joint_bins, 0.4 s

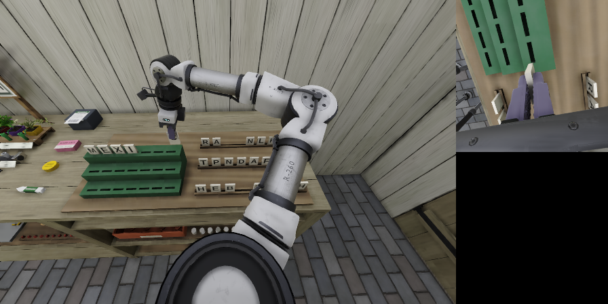R joints 38 108 -82 105 -66 83 -22, 690 186 214, -1 19 -98, 100 1 -1, 6. Torso joints 626. Base. Camera 249 -3 597, 67 -2 -74, -3 -100 0

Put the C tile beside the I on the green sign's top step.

79 130 115 101 123 123 147 0 128 128 128 128
